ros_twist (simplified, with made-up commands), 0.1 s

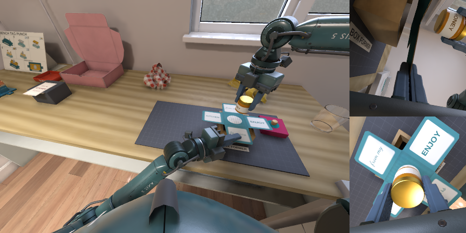R 455 -272 155, 1 1 -100, -87 -50 -1, 45. L 354 -219 90, 27 -96 -5, 12 -2 99, 1. Base. Head -3 43. Camera 112 -5 424, 73 -4 -68, -6 -100 0

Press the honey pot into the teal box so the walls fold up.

right_twist: {linear: {x: 0.000, y: 0.000, z: 0.000}, angular: {x: 0.00, y: 0.00, z: 0.00}}
right_gripper: {position: 0.042}
left_twist: {linear: {x: 0.009, y: -0.033, z: -0.014}, angular: {x: 0.00, y: 0.00, z: 0.00}}
left_gripper: {position: 0.004}
cmd_vel: {linear: {x: 0.000, y: 0.000}, angular: {z: 0.00}}
head: {pan: 0.00, tilt: 0.00}
